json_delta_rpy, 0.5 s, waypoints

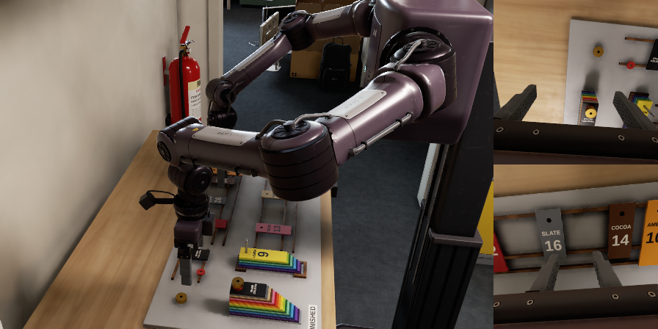R 497 -243 815, 0 0 -100, 2 -100 0, 48. L 466 266 935, 0 0 -100, 2 -100 0, 110. Base. Camera 262 1047 1632, 11 -86 -50, -99 -14 3

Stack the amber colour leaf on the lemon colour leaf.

{"right": {"position": {"x": 54.2, "y": -135.9, "z": -26.2}, "rotation": {"roll": -0.1, "pitch": -0.2, "yaw": -0.1}}, "left": {"position": {"x": 0.1, "y": -0.3, "z": 0.0}}, "base": {"forward": 0.0, "left": -0.1, "turn_left": 0.0}}
